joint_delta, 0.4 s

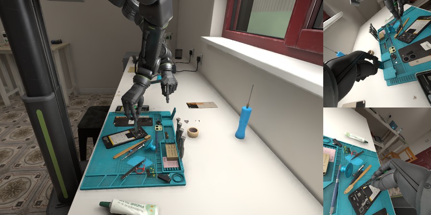R joints 66 39 -134 98 -103 71 32, 255 -296 851, -1 -3 -100, -78 -63 3, 3, tips 12 31 105, 20 45 106, 5 47 105, -8 35 52, -18 34 47. L joints 59 -2 -120 53 113 -18 -44, 421 -119 842, -6 0 -100, -13 99 1, 0, tips 28 -65 79, 24 -89 104, 5 -33 54, -8 -32 49, -18 -31 46. Torso joints 924. Base. Camera 189 -866 1180, 25 86 -45, 96 -26 2

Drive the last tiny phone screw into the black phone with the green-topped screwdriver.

R492494502486501495496497t500504499i500498499m500499500r500500500l500500500 Lt500500500i500497498m500500500r500500500l500500500 B500500500
